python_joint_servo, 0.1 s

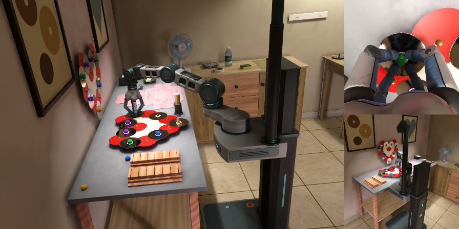R joints 55 -23 64 38 2 74 -136, 623 -440 44, 6 -5 -100, -21 98 -6, 26, tips 0 -22 156, 22 0 157, 0 23 157, -21 0 156. Torso joints 583. Base. Camera 390 1329 793, -1 -91 -41, -100 5 -9
arm.servo_j([0.967, -0.403, 1.120, 0.660, 0.037, 1.288, -2.380])
arm.gripper.move(0.026)
arm.move_thumb(0.000, -0.022, 0.156)
arm.move_index(0.022, 0.000, 0.157)
arm.move_middle(0.000, 0.023, 0.157)
arm.move_ring(-0.021, 0.000, 0.156)
torso.move(0.583)
base.move(0.000, 0.000, 0.000)

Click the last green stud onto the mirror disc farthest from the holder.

arm.servo_j([0.965, -0.401, 1.122, 0.658, 0.035, 1.288, -2.379])
arm.move_thumb(0.000, -0.027, 0.158)
arm.move_index(0.020, 0.000, 0.157)
arm.move_middle(0.000, 0.019, 0.158)
arm.move_ring(-0.025, 0.000, 0.158)
